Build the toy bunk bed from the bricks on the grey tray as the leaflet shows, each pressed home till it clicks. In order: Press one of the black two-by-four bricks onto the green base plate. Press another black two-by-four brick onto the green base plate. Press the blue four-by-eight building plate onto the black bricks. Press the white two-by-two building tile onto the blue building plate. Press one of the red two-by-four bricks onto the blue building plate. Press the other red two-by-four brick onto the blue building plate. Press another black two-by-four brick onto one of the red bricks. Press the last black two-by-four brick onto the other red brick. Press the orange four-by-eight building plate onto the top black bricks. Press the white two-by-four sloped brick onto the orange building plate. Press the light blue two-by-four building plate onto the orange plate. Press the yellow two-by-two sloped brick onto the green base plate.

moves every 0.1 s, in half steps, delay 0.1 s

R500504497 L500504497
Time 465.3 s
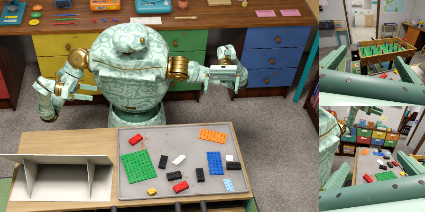C544 R439796569599512493499461408110e373858595 L568771546479512403405520523110e607826623

R500498497e492492504 L498500499
R500488500e477476513 L500488500e500492497
R500476503e470460522 L500476503e500480497
R499468502e469446529 L500466503e500470503
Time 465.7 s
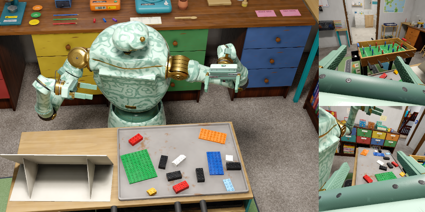C544 R439793569599512493499461408110e369853597 L568767547479511403405520523110e607824622

R499458502498500499500e470436528 L500458500500500500500e502458504
R500450500e474432520 L498450499e504452501
R500452497500500500500e479434517 L500452497e504450501
R500462497e487446520 L500462497e502462507
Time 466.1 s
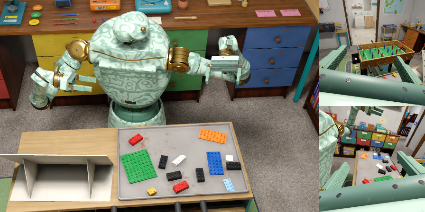C544 R439782570599512493499460408110e364839602 L568756547479511403405520523110e609813623

R500466497e490450523 L500464497e501464508
R498462499e491448521 L500462497e500462510
R498460496e489444520 L500460497e501458511
R500462497e489444520 L500462497e501460511
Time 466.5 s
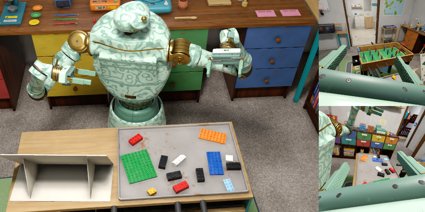C544 R439773570599512493499460408110e362827606 L568747547479511403405521523110e609803624

R500462497e491446518 L498462496e501460508
R498462496e492448517 L498462496e501460508
R498466496e493450518 L500466497e500464510
R498462496e493448518 L501464496e500462510
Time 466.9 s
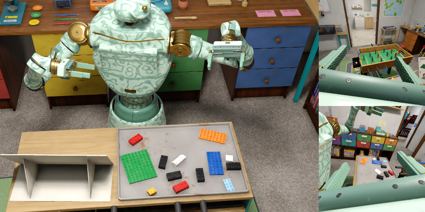C544 R439764570599512494499460408110e361815610 L568739547479511403405520523110e609793626

R501462496e492446517 L500462497e501460508
R501466496e493448518 L498464496e501462508
R498464496e492448519 L498464493e499460507
R497462495e491444518 L498462493e499460507
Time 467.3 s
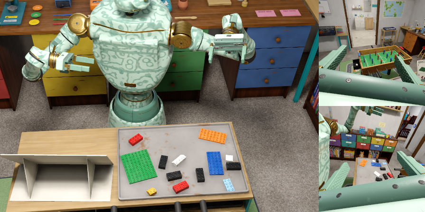C544 R439755569599512493499460408110e360803613 L568730547479511403405521523110e610783627

R499468494e491448521 L499468494e499466507
R499480494e491456524 L499480494e497476508
R499492494503500500500e491472518 L501492493e498490503
Re491486508 L499500494e498500499
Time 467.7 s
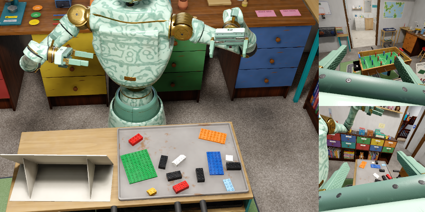C544 R439750569599512494499461408110e359794617 L568724546479511403405521523110e610777628

R499502494 Le498506499
hold
R498500499
hold
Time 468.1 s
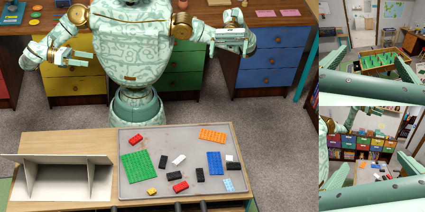C544 R439750569599512494499461408110e358794617 L568725546479511403405520523110e609777628

B500499497
B502496485
B505493469
B507489455
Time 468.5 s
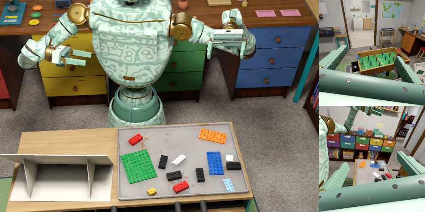C544 R432750570599512489494461408110e354794622 L561725541474511404406520528110e605777621

L495502494 B508486444
B509484437
B509483434
B509484438
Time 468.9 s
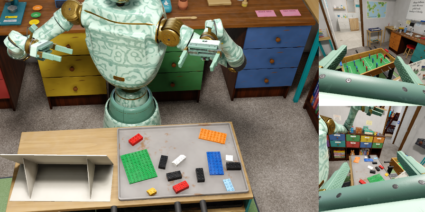C544 R406751577595512471477461411110e340794643 L527725525457512411413521545110e587777596

B509487448
B506491462
L514504497502500501500 B503495477
hold
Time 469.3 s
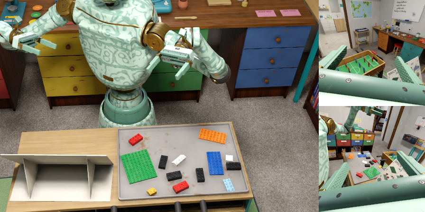C544 R392750585591512460467461414110e334793657 L506725518447512416419520555110e573778581

hold
hold
hold
hold
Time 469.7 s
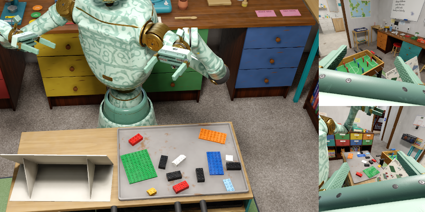C544 R392750585591512459467461414110e333793657 L505725518446512417419520555110e573778581

hold
L499504496500502500500
L489508496501506498500
L473512498501512498500
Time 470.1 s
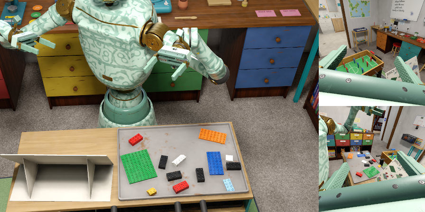C544 R392750585591512459467461414110e333793657 L504725518445512418420521557110e573778581

L458516499499520497500
L445520501499528497500
L434526503500534500500
L426528507501538504500e499490496
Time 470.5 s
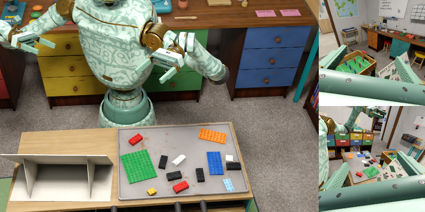C544 R392750585591512459467461414110e333793657 L492729520430513430433522571110e572778580

L422526512501540509500e500490494
L421526516503542516500e498492493
L425524516505540523500e496494492
L433522512509536530500e496494492
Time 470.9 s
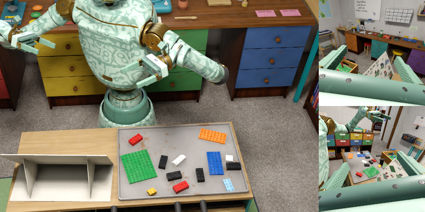C544 R392750585591512459467461414110e334793657 L475734524411506454455514588110e572777579

L445520501513528536500e495496490
L459522482518518542500e496496492
L475528462523506545500e499496496
L492542441530492543500e499496496
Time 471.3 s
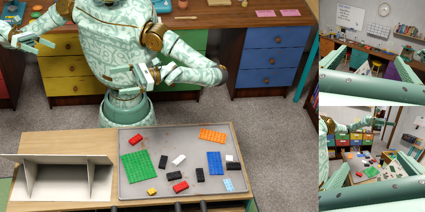C544 R392750585591512459467461414110e333793657 L464738522407483466468490594110e570778577

L508564418536478537500
L524592402541464530500e505484497
L541622400542454518500e503482497
L560658402547446505500e503480497
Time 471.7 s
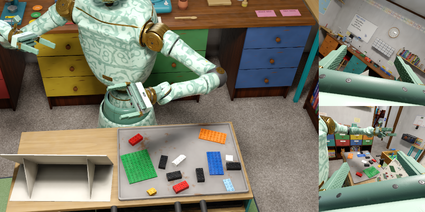C544 R392750585591512459467461414110e333793657 L468757503423478440453455576110e570779576

L573678419547442492500e505482497
L589696441549440480500e504486499
L599700467550444470500e503488499
L607696493548448463500e503492499
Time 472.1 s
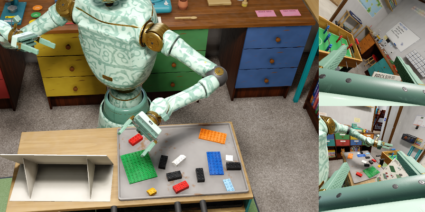C544 R392750585591512459467461414110e333793657 L485797490456512411423444531110e570777576

L612686518546454456500e502496501
L610666536545462454500e501500503
L605640547540468454500e500498500
L596616555536474459500e500498500
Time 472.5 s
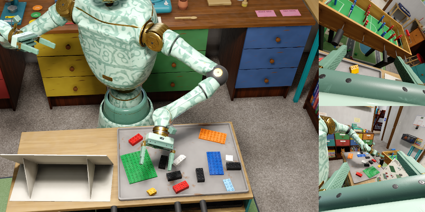C544 R392750585591512459467461414110e333793657 L508833497492549413405470492110e571777577

L584592553533480464500e500498500
L569570548527484469500
L551548536521488475500
L532530523513494485500
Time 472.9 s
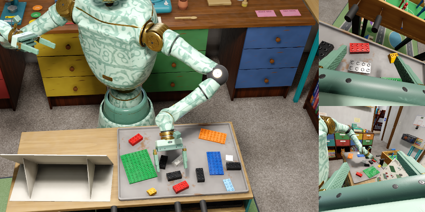C544 R392750585591512459467461414110e333793657 L523848508515564425403496477110e571777577

L518516510507496492500
L506506500503498497500
hold
hold
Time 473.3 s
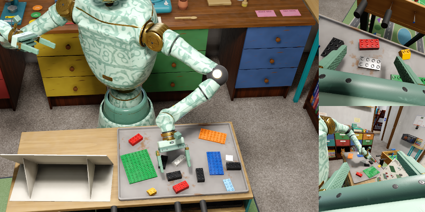C544 R392750585591512459467461414110e333793657 L526850509519565427403500475110e571777577

hold
hold
L501504496
L502506494
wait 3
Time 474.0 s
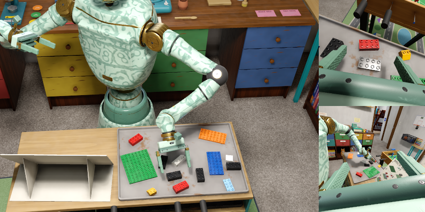C544 R392750585591512459467461414110e333793657 L526850509519565427403500475110e571778577

L497516497500500500470
L494530498
L496540499
L501542498
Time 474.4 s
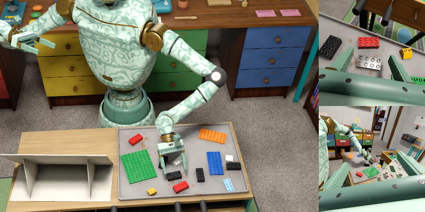C544 R392750585591512459467461414110e333793657 L525855509519565427403500475080e569782578

L501540498
L501534498
L501524498
L501518498
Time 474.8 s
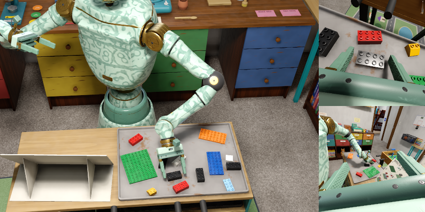C544 R392750585591512459467461414110e333793657 L525862509519565427403500475080e568787579

L501510498
L501506498
hold
hold
L501504498502500501460
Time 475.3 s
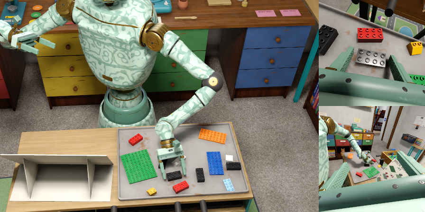C544 R392750585591512459467461414110e333793657 L525863509519565427403500475080e567788579

L501504498502500501460
L501502496500500500460
hold
hold
